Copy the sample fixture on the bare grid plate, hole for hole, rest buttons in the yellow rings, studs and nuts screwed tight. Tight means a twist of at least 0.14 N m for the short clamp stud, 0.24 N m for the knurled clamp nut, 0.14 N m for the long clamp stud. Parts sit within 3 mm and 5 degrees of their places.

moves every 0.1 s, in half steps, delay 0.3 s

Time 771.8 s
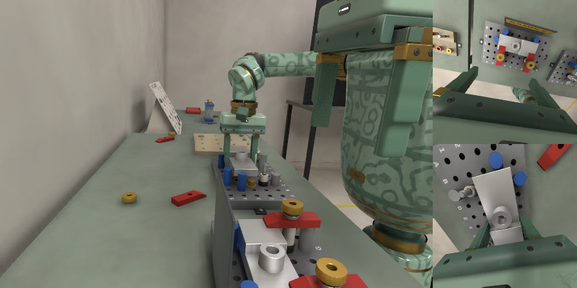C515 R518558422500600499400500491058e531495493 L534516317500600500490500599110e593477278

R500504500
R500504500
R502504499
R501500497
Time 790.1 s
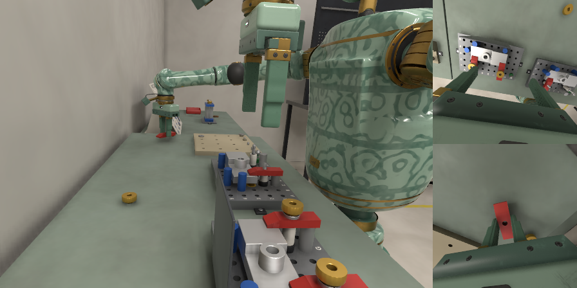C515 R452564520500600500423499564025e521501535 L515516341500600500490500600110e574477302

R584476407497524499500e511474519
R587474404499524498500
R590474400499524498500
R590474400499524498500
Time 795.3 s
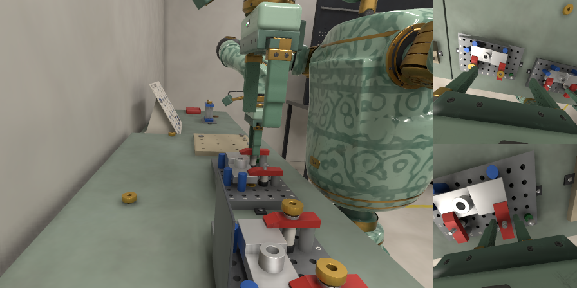C515 R530555435501600500490500600035e510482503 L515516341500600500490500600110e574477302

R494438511
R481436535
R465452561500500500506
R455480583e523500600
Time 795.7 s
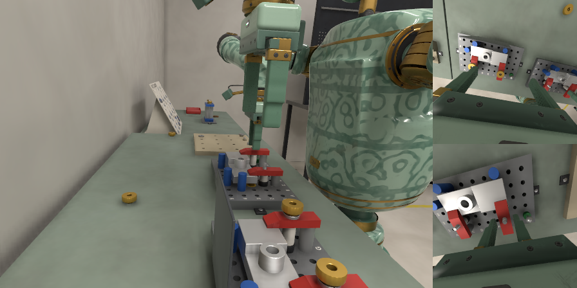C515 R529549436501600500490500600035e511479503 L515516341500600500490500600110e574477302

R453502602e531520613
R455512616e544530621
R460514627
R470514633
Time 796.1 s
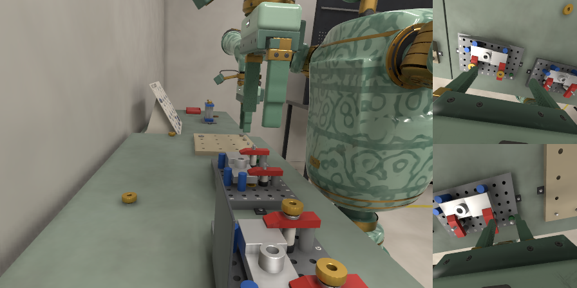C515 R522541449501600499490501600041e514473517 L515516341500600500490500600110e574477302

R482514636
R494514638
R505514637502500499500
R515514635
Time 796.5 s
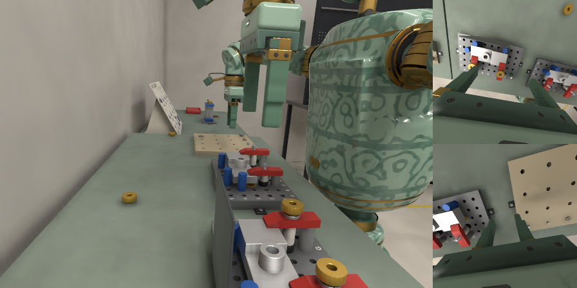C515 R514544475500600498490502600041e526479543 L515516341500600500490500600110e574477302

R525514634
R536514633
R544512627
R549510623
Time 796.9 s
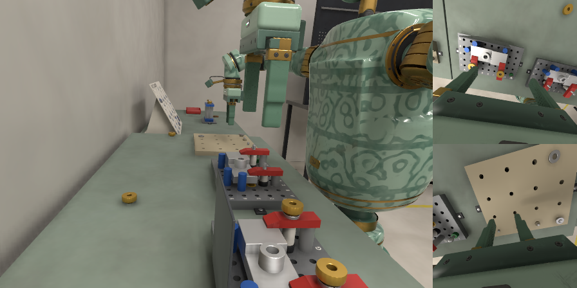C515 R516547504500600498490502599041e549485564 L515516341500600500490500600110e574477302

R552512610
R550518596
R542526575e581516499
R529532548e547514496
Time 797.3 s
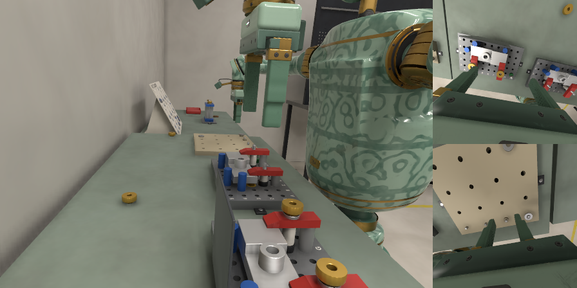C515 R525549529500600498490502600041e579490574 L515516341500600500490500600110e574477302

R516530524e521510497
R507516510
hold
hold
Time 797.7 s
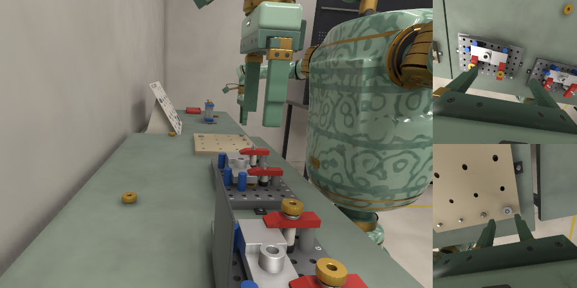C515 R532555543500600499490501600041e596493574 L515516341500600500490500600110e574477302

hold
R500500500499500498500
R500502500
R496516502500500500500
R495534503501500502500
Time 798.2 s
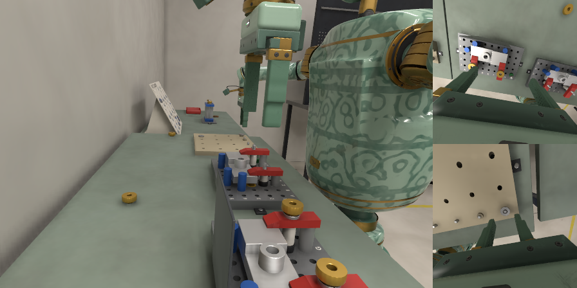C515 R532556543500600499490501600041e598494573 L515516341500600500490500600110e574477302

R495538504
R499534503
R502524499
R502516499
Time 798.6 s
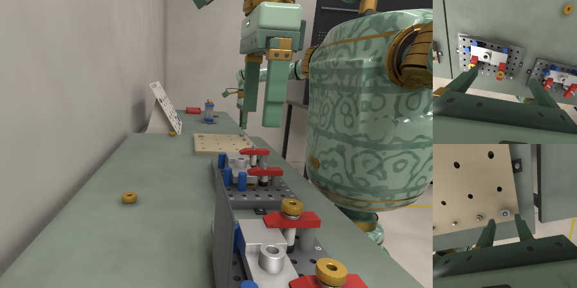C515 R532560544500600499490501600041e596494574 L515516341500600500490500600110e574477302

R500508500
hold
R500500500
R502500499501500502460
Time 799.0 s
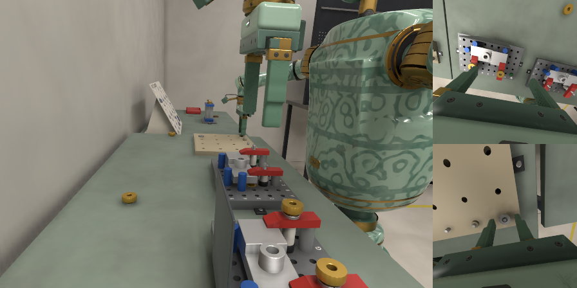C515 R531566544500600499490501600041e595494574 L515516341500600500490500600110e574477302

hold
hold
hold
hold
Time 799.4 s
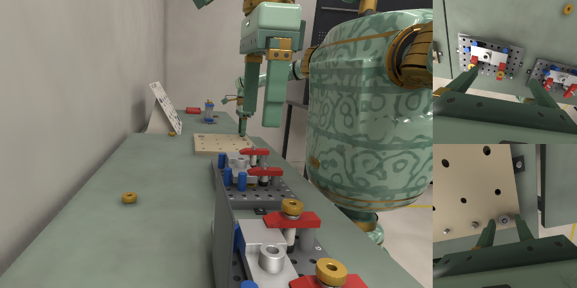C515 R531566544499600500490500600041e595494574 L515516341500600500490500600110e574477302

hold
R500474500
R497448495e506502499
R484442470e479498503
R469450444
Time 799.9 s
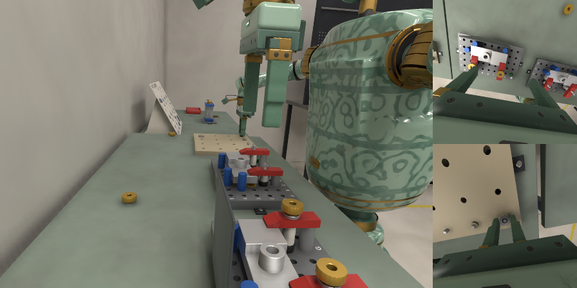C515 R531566544499600500490500600023e595494574 L515516341500600500490500600110e574477302

R456464421499500498500
R453478405
R453484392
R456484379
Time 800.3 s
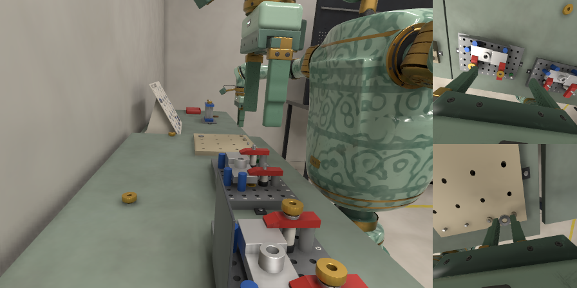C515 R527554536499600500490500600023e591493574 L515516341500600500490500600110e574477302

R461484375
R467484370e365470440
R480484368
R489482368
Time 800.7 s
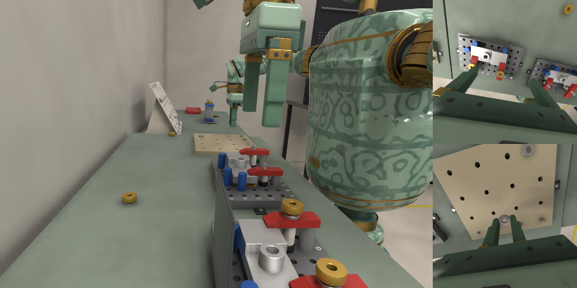C515 R518551513500600500490500600023e565489571 L515516341500600500490500600110e574477302

R500482368
R508482368
R522482368
R532482370
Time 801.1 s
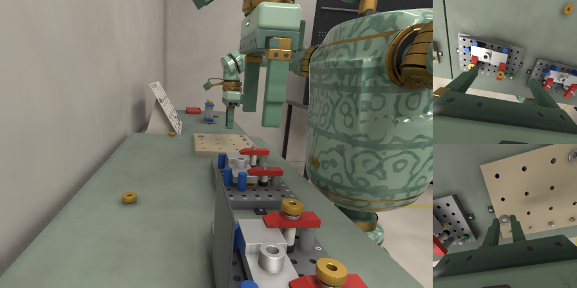C515 R514548485500600500490500600023e538483556 L515516341500600500490500600110e574477302

R539484376
R545484384
R549492397
R546500414
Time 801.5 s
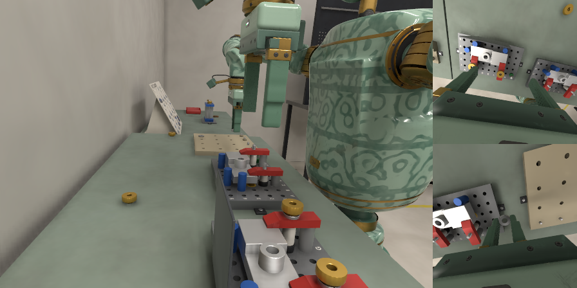C515 R519544458501600500490500600023e520476532 L515516341500600500490500600110e574477302

R533514443
R520524468
R509520487
hold
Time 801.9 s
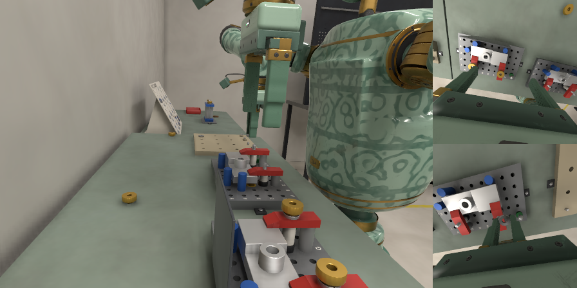C515 R528544438501600500490500600023e513472508 L515516341500600500490500600110e574477302

hold
hold
R499500503
R499502503
R499506503
